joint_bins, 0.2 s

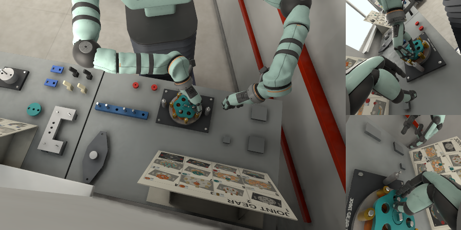R joints 84 25 -85 95 61 -73 91, 490 77 60, 6 -2 -100, 86 50 4, 15, tips 12 24 104, 20 51 108, 6 53 105. L joints 73 60 -67 77 143 -79 -44, 539 206 119, 0 0 -100, 0 100 0, 22, tips 13 -15 104, 13 -63 105, 5 -37 63. Torso joints 270. Base. Camera 851 -31 924, -36 2 -93, 14 99 -3

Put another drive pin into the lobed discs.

128 128 128 128 128 128 128 62 128 129 129 128 128 127 128 128 128 128 128 128 128 128 128 128 70 128 128 128 128 128 128 128 128 128 128 128 128 128
